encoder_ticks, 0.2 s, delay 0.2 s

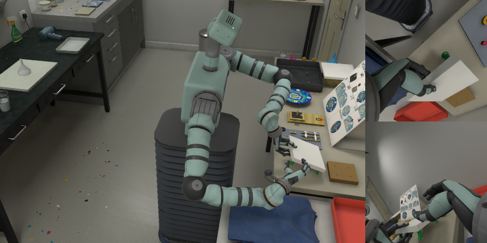R joints -2 62 -10 105 -19 46 132, 414 -269 1033, 1 100 0, 97 -1 26, 42, tips 12 12 104, 17 66 105, 3 66 105. L joints 86 12 -85 102 79 -106 -27, 421 -90 953, 93 4 -36, 34 18 92, 13, tips 13 -23 105, 22 -47 105, 4 -50 105. Torso joints 285. Base. Camera 193 -1427 2005, -16 80 -58, 98 20 0
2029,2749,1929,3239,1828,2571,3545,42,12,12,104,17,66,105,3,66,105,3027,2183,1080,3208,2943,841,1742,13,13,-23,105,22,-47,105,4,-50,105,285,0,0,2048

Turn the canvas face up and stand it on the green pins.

2030,2749,1929,3238,1828,2570,3545,42,12,12,104,17,66,105,3,66,105,3028,2141,995,3204,2888,799,1720,0,20,-54,92,16,-33,98,4,-46,102,285,0,0,2048
